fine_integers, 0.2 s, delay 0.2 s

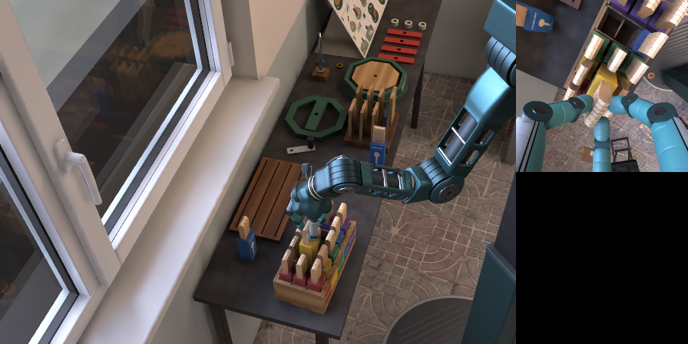R 192 429 242, 6 5 -100, -76 -64 -8, 18, tips 0 -19 152, 14 8 151, -14 8 150. Base. Camera -703 859 1527, 64 -23 -73, -42 -90 -9
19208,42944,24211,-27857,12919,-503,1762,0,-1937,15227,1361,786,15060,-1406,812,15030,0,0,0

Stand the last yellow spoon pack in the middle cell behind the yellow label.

19205,42941,23366,-27859,12928,-507,229,0,-251,14428,1060,-315,14770,-1093,-196,14730,0,-2,2
